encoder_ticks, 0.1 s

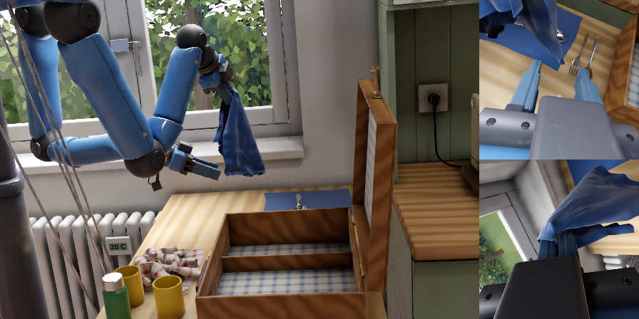R joints -25 16 131 3 -109 77, 507 -7 345, 53 30 -79, -59 -54 -60, 6. L joints -57 -15 115 -44 -55 51, 413 -62 170, 85 -26 -47, -29 -96 0, 46. Torso joints 770. Base. Camera -185 -1514 659, 41 87 -28, 89 -45 -10
1768,2229,3539,2084,804,2920,6,1401,1882,3356,1545,1427,2631,46,770,0,0,2048

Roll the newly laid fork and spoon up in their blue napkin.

1769,2230,3538,2084,804,2921,0,1421,1902,3333,1557,1443,2616,46,770,0,0,2048
